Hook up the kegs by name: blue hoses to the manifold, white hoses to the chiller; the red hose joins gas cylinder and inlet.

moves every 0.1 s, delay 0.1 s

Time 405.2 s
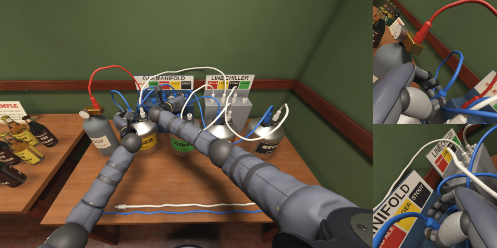C543 R486602418481524595598500519020t515527625i524562626m507562626r490540566l479539559e531596318 L432607385513524596598510484009t522463623i524437626m505441625r490457556l478458551e423621263

Ri500494500m500494500
Ri500494500m500494500
R500500500t500503499i500497499m500498499
Rt501517495i498493497m499494496r500501498l500500499
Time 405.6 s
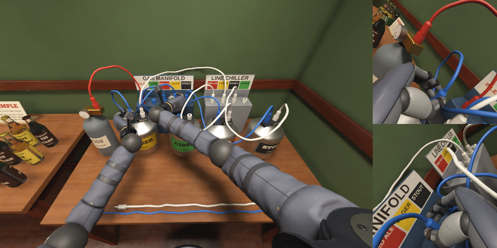C543 R487602418481524595598500519016t515526625i524556626m507557626r490540566l479539559e531596318 L432607385513524596598510484009t522463623i524437626m505441625r490457556l478458551e423621263

Rt503530490i497489495m499489494r500500497l500500497
Rt504536486i496484493m498484492r500500497
Rt504534486r500500497l501500497
Ri496483492m500483491r500500497
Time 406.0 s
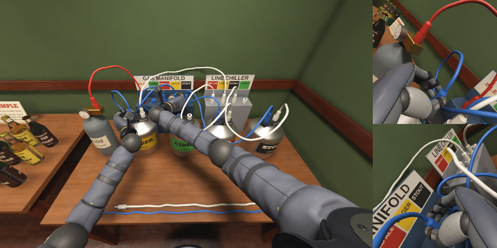C543 R486602418481524595598500519012t515529624i524555626m505557625r490540564l479539557e531596318 L432607385513524596598510484009t522463623i524437626m505441625r490457556l478458551e423621263

Rr500500497l501501498
Ri498481491m505483490r500500497l500500498
R498503498
Rr500501497l500500498
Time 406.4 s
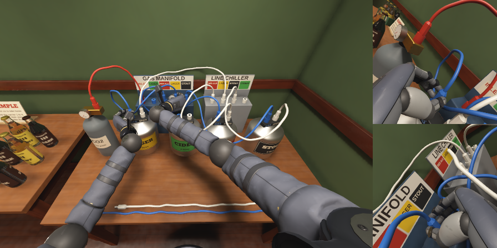C543 R487601418482524595598499519011t513531624i518556626m500556625r490540560l479540554e531596318 L432607385513524596598510484009t522463623i524437626m505441625r490457556l478458551e423621263

hold
Rt504532486i503480491l500501498
hold
Rt503532486r500501499l500501499
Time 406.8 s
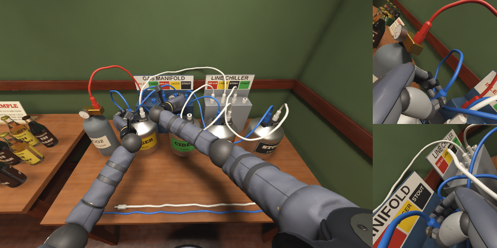C543 R487601418482524595598499519011t514530624i520556626m501556625r490541557l479540552e531596318 L432607385513524596598510484009t522463623i524437626m505441625r490457556l478458551e423621263

R498500498t505534486i494484493m504483492l500501499 L500500500500500499500
R498499498500500500500
R498499498502500496500t505534485i491486494m501481491r499502499
R498499499503500492500t504528490i492488496m495484493
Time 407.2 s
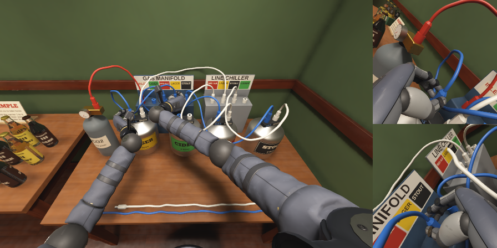C543 R486602418481524595598499519009t514531624i529552625m508557626r490542556l478541551e531596318 L432607385513524596598510484009t522463623i524437626m506441625r490457556l478458551e423621263

R498501499i493487495
R498504499501500498500t505530488i495483493m499481491
R498506499t505534486i494481492m498479490
R498507499t506535485i495479491m497478489
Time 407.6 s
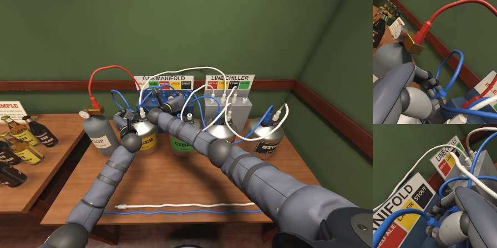C543 R486601418483522596598491519010t513531624i523555627m508558627r490543556l478542551e530596318 L432607385513524596598510484009t522463623i524437626m506441625r490457556l478458551e423621263

R498508499
hold
hold
R499502500
R500499499499500501500
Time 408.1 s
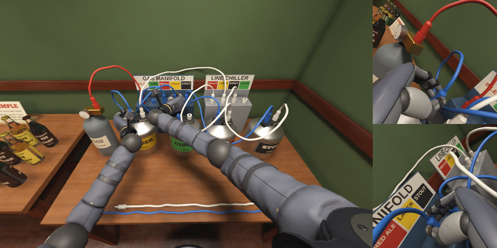C543 R486602418483522596598491519009t515532624i529553626m505558628r490543556l478542551e530596318 L432607385513524596598510484009t522463623i524437626m506441625r490457556l478458551e423621264

R502499499500500505500
R502500499501500508500
R501502499
R500503499t505533486i492484493m500479489
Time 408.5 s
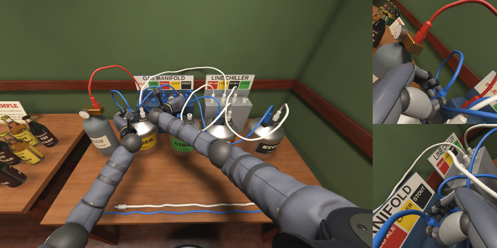C543 R486601417482521596598497519009t514531624i528552626m505558627r490543556l478542551e531596317 L432607385513524596598510484009t522463623i524437626m506441625r490457556l478458551e423621263

R499505499t506536484i491482492m500478488
R498506499i490483492
Rt505536484
Ri492480491
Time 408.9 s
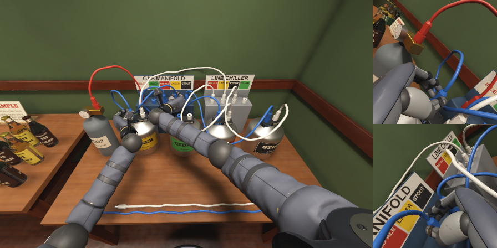C543 R486602418482519596598498519009t514532624i527553626m506558628r490543556l478542551e531596317 L432607385513524596598510484009t522463623i524437626m506441625r490457556l478458551e423621263

hold
R499507499
R499507499t507541480i493476489m499474485
R500506499t509548472i492471485m498470481
R500504499t509549470i491470484m498469480
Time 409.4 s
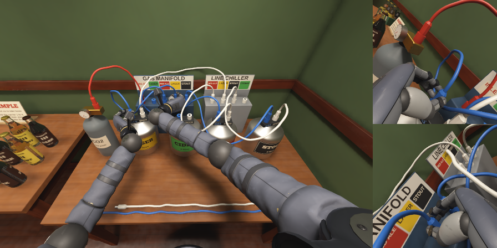C543 R486601418482519597598498519009t513532624i525555627m505558628r490543556l478542551e530596317 L432607385513524596598510484009t522463623i524437626m506441625r490457556l478458551e423621264

R500503500496500499500t509550469
R499503500494500498500m497469480
R499505500m497468480
R498508500
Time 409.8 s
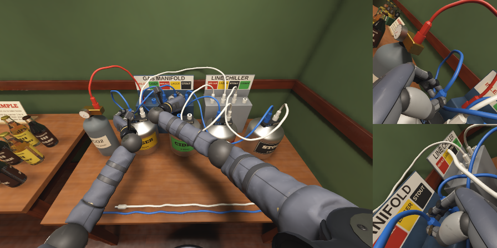C543 R486601418482523596598497519008t513533624i526554627m507558628r490543556l478542551e530596318 L432607385513524596598510484009t522463623i524437626m506441625r490457556l478458551e423621263

R498511500
R498514501
R497515501
R497516501
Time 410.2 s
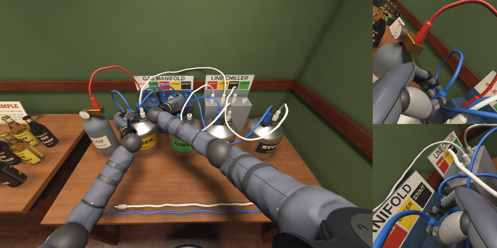C543 R485602418482523596598497519008t513533624i526554627m507559628r490543556l478542551e529596318 L432607385513524596598510484009t522463623i524437626m505441625r490457556l478458551e423621264

R498516501
R498516501
R497516501 L499500501t504454467i495529487m499522488
hold
hold
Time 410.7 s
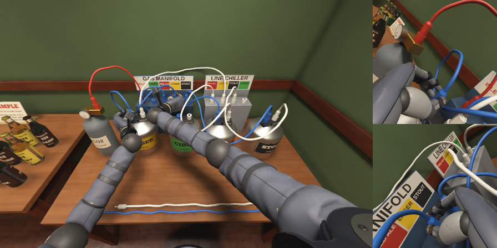C543 R485602419483522596598497519008t513533624i526554627m507559628r490543556l478542551e528595318 L432607385513524596598510484009t522463623i524437626m506441625r490457556l478458551e423621264

R498515501495499501500
R498514502493499502500
R498516502494500502500
R497519502
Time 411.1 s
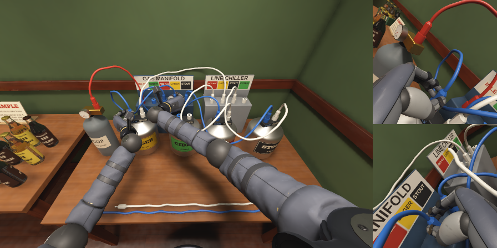C543 R485602419482525595598498519008t513533624i526554627m507559628r490543556l478542551e528595318 L432607385513524596598510484009t522462623i523437627m507440626r490457556l478458551e422621264

R498521502 L499500502
R498523502e499501499
R498524502
R498525502
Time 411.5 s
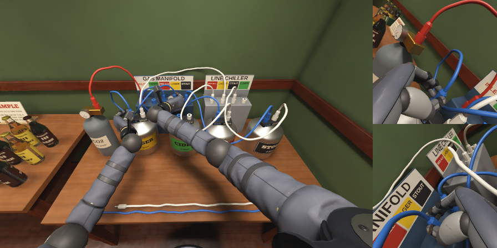C542 R485602419482525595598499519008t513534624i527554627m507559628r490543556l478542551e528594319 L432607385513524596598510484008t522462623i523437627m507440626r490457556l478458551e422621265

Lt504456468m498524486
hold
hold
hold
R499510501e504500501
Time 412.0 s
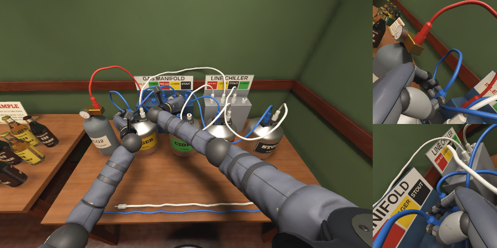C542 R485603420482525595598499519008t514534624i527555627m507559628r490543556l478542551e528594319 L432607385513524596598510484008t521461622i523437627m505440626r490457556l478458551e422621264

R501501500
R501497500 L499501503500500499500
R500496500 L498501502
R500496500
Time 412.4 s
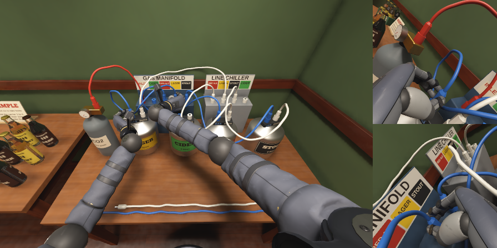C543 R486602418482528594598500519008t512534624i526554627m506559628r490543556l478542551e530594319 L432606384513524596598510484008t521461623i523437627m505440626r490457556l478458551e423621263

hold
hold
R500496499t511549471i490471485 L498501501500500500500t504465479i497523491m500519490
R500495498t508539481i493479490m498476485r500499502l500499501 L498500500t501487495i499508498m500507497
R500490496t505516495i498499498m499493494r500499504l501498505 L498496498499500500500t500501500i500499500m499499500
